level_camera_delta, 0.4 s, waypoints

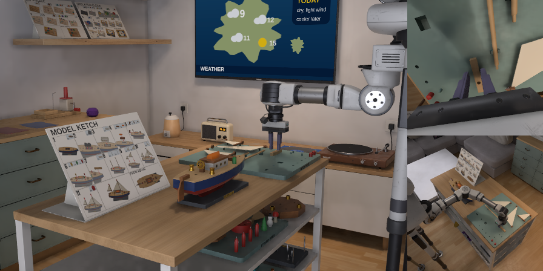R 322 467 2119, 1 100 -1, -85 1 53, 26. Base. Camera 521, 0 19 98, 100 0 0

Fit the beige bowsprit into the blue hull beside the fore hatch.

R497521500501500501500 B500500500
